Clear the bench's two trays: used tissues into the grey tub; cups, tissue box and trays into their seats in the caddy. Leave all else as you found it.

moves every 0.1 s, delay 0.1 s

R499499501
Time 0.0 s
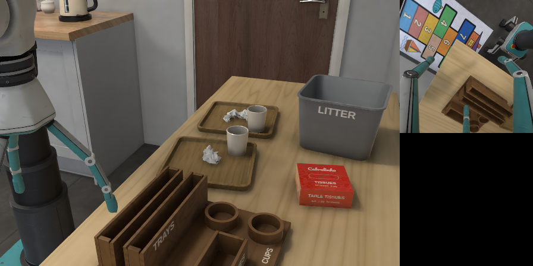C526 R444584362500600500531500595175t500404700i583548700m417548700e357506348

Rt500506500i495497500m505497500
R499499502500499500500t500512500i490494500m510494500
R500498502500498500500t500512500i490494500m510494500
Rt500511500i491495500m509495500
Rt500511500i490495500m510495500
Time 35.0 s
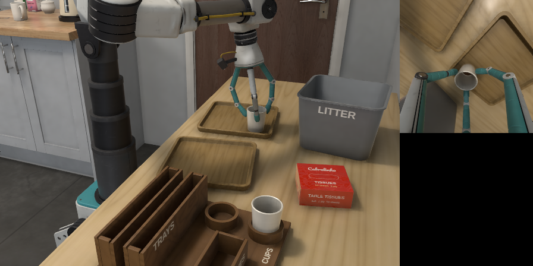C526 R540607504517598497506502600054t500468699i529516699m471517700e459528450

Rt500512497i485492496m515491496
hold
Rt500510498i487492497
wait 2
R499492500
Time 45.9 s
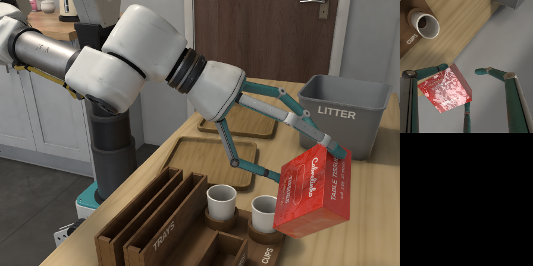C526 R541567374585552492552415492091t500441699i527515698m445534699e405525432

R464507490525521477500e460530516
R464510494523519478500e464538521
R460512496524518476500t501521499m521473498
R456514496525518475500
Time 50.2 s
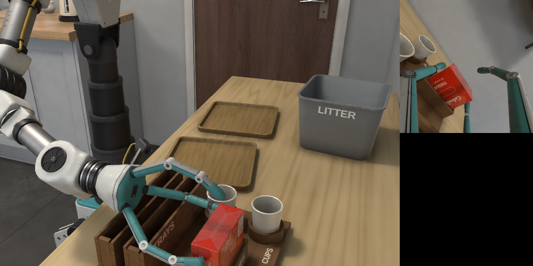C526 R506588366590505457465450421110t500432699i537521699m438538699e383571467

R484483512t500497500i520512500m496501500
R481480517t500503500m501499500
R479477520t500504500i505503500m503498500
R481478521m503497500
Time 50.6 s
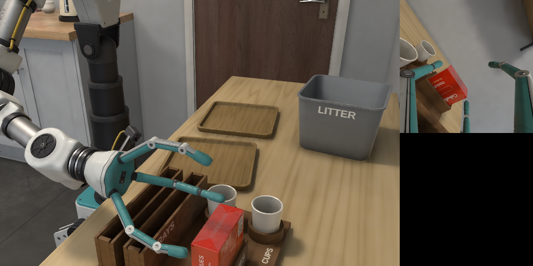C526 R501583370590505457465450421136t500427699i561535699m432540699e376570468

R484481519m504497500
R490488513m504497500
Rm504498500
hold
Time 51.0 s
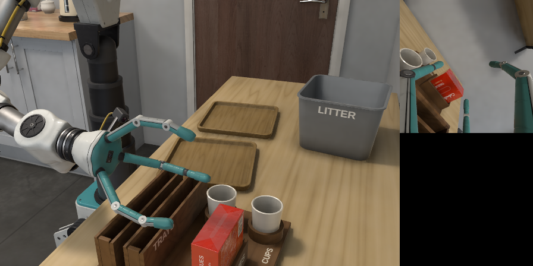C526 R495578376590504457465450421132t500428699i562536699m437536699e366568471

hold
hold
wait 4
B498504500
B492515500
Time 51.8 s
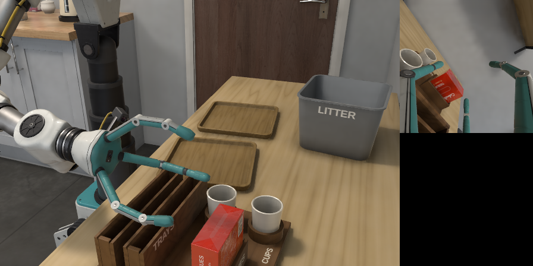C526 R495578376590504457465450421130t500428699i562536699m438536699e366568472

R499497503 B484528499
B478538498
B477542498
B479538499
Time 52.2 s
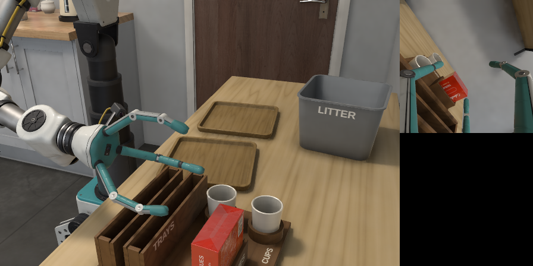C526 R492578387590504457465450421130t500428699i562536699m438536699e363568484

B485526499
B493511500
hold
hold
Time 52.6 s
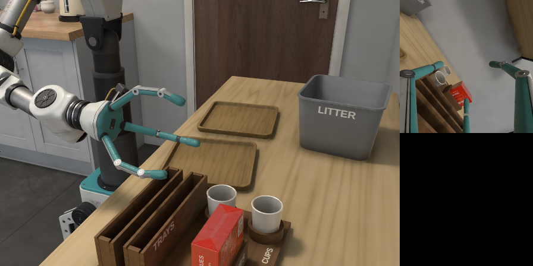C526 R491576404590504457464449422130t500428699i562536699m438536699e362568498

hold
hold
hold
hold
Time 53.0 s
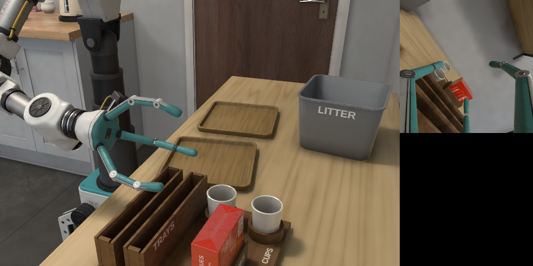C526 R490578399590504457464450421130t500428699i562536699m438536699e362568497

hold
R500498502
hold
hold
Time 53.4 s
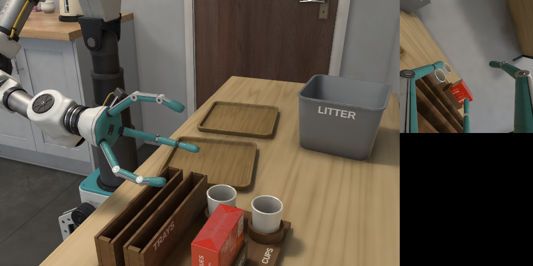C526 R491577401590504457464450421130t500428699i562536699m438536699e362568498

hold
R507497509500500504500t500503500i497498500m503498500
R516495517501499509500t500509500i492496500m508496500
R527492527501499515500t500513500i489494500m511493500
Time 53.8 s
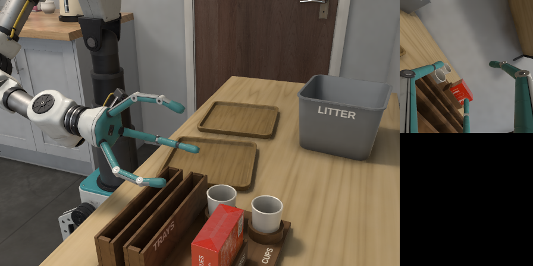C526 R492578402590507457466449421126t500430699i560535699m440535699e360565495

R535491534501499519500t500513500i489494500m511493500
R544490542501499524500t500513500i489493500m511493500e502432440
R550490547502498527500t500513500i489494500m511494500e520421432
R545492545502498526500t500512500i489494500m511494500e532422437
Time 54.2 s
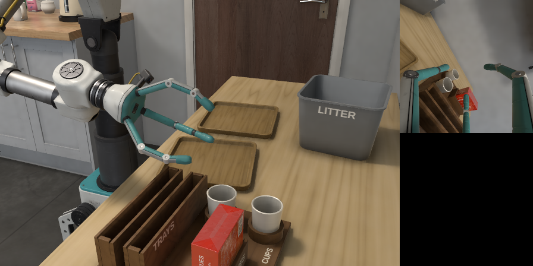C526 R503576412587525458477444420096t500446699i547528699m453527699e359552483

R535495538502499522500t500512500i490494500m511494500e537436452
R527495530502499519500t500512500i490494500m510494500e537459468
R525494527501499518500t500512500i490494500m510494500e539485481
R526494530502498519500t500511500i490494500m510494500e542503489
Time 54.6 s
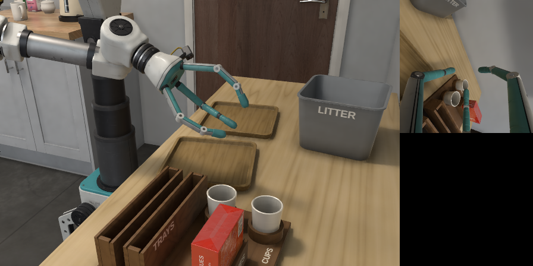C526 R517576426577549460494442419064t500463699i534520699m467519699e371530465

R527495535502497520500t500504500i490494500m510495500e548512493
R528495538502496520500t500504500i496498500m504498500
R528495544503494523500t500504500i497498500m503498500
R529496554504492528500t500505499i496497499m504497499
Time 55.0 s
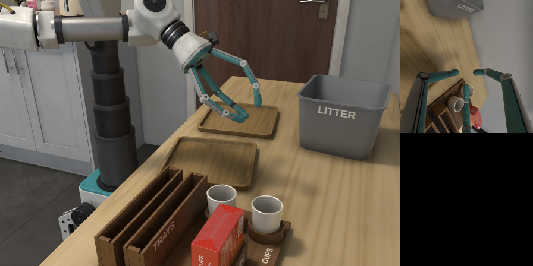C526 R526576437565566462510444418040t500472699i522513699m478513699e388534462

R528496564504490533500t500502500i498499500m501499500
R524499572504487535500t500505499i494496498m506497498
R518501575504487535500t500499501i501501501m499501501
R512506577504488531500e580494523
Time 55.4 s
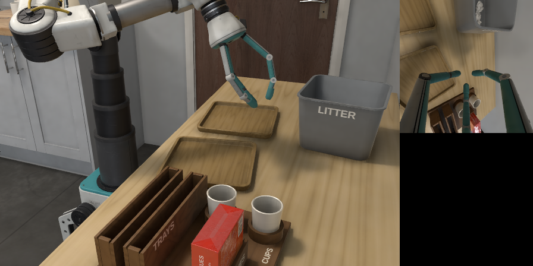C526 R534578459540587472539456419031t500478699i519511699m481511698e419540465

R509511577503490526500e566482518
R507516576501492520500e554473513
R506520575500495515500e547469511
R504524574499497511500e543470513
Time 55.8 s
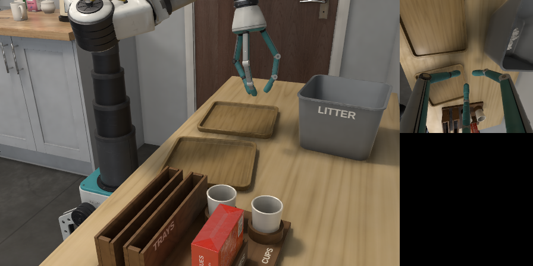C526 R536582487511597479561476424035t500476700i520512700m480512700e445535473

R503526574498498508500e541480520
R502528574498498506500e541488527
R503528575498498505500e541493533
R503528574498498505500e541495538
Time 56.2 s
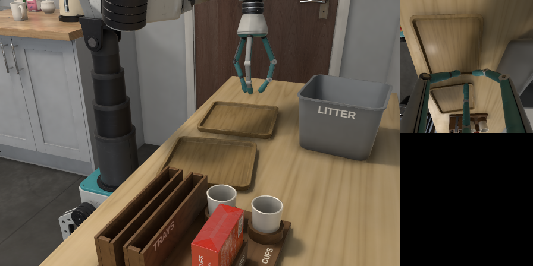C526 R537592513501597476566482427035t500476700i520512700m480512700e461527480

R503526570498499505500e538502542
R502523562498499505500e532507542
R502519552499499504500e527502536
R501515542499499503500e521497529
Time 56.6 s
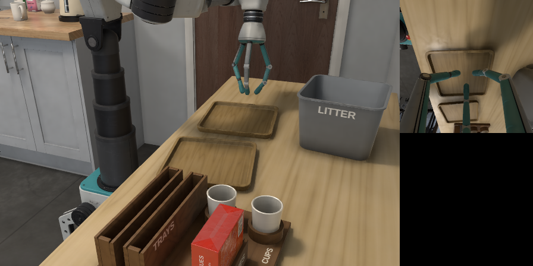C526 R538602538494596473568484429035t500476700i520512700m480512700e475527495

R501510529e514496520
R500504516
R499501507
hold
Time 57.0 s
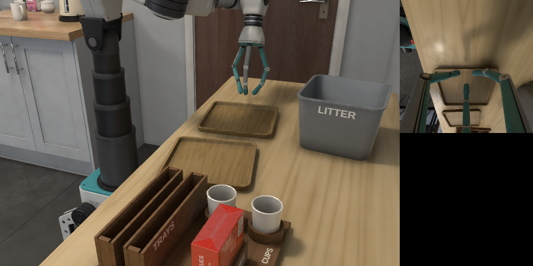C526 R538606549492596472569485430035t500476700i520512700m480512700e481526504

R499499501
hold
R500502501
R499508500500499500500
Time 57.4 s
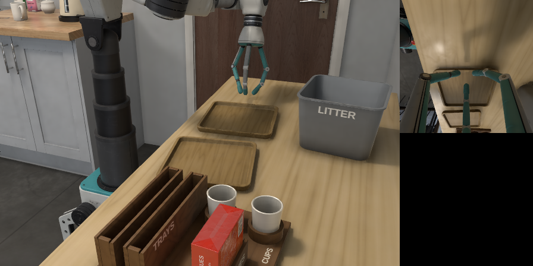C526 R538606550492596472569485430035t500476700i520512700m480512700e481526504

R499516500
R499522500
R499523500
R499519501
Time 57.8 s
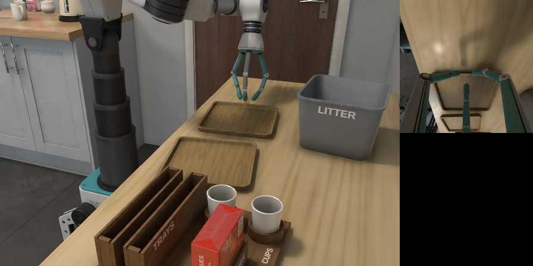C526 R538613549492596472570485430035t500476700i520512700m480512700e481529504

R499512501t500505500i495497500m505497500
R499507501
Rt500505500i495497500m505497500
Rt500505500i495497500m505497500
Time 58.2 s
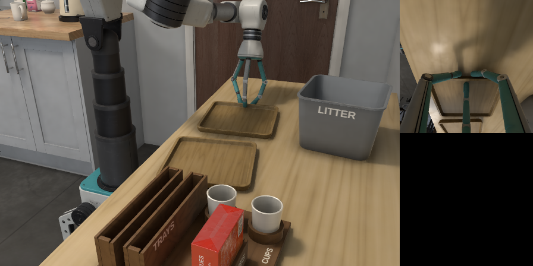C526 R538617549492596472570485430024t500481700i516509700m485509700e480532505

Rt500505500m505497500
Rt500505500i495497500m505497500
Rt500505500i495497500m501500500
Rt500505500i495497500
